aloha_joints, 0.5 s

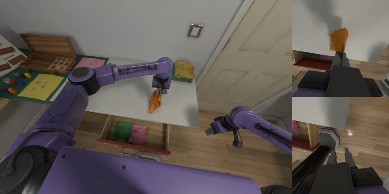R joints 75 93 81 131 -74 -82 43, 332 -323 907, -4 13 -99, 33 -93 -14, 28. L joints 84 13 89 80 -62 -104 99, 513 -16 970, 0 -1 -100, -1 -100 1, 9. Torso joints 817. Base. Head 9 57. Camera 119 10 1520, 53 8 -84, 15 -99 0
[1.466, 0.223, 1.549, 1.391, -1.085, -1.820, 1.733, 0.09, 1.317, 1.615, 1.412, 2.292, -1.297, -1.429, 0.747, 0.30, 0.817, 0.000, 0.000, 0.000, 0.150, 1.000]

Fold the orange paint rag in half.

[1.335, 0.149, 1.568, 1.028, -1.306, -1.645, 1.386, 0.04, 1.317, 1.614, 1.411, 2.291, -1.297, -1.428, 0.746, 0.30, 0.817, 0.000, 0.000, 0.000, 0.149, 0.999]
